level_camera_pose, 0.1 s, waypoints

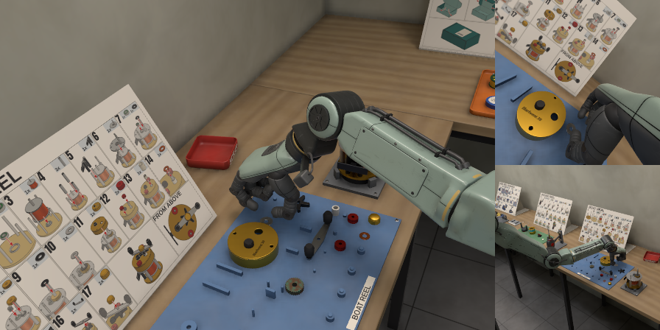R -12 614 673, 0 100 0, -87 0 48, 15, tips 22 32 129, 23 80 131, 8 52 90, -13 49 80. Base. Camera 635, -5 60 80, 100 8 0
R497653418500600500413500548015t500500500i500500500m500500500r500500500 B500500500

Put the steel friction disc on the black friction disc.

R497655418500600500412500547014t500501500m500500499r500500499
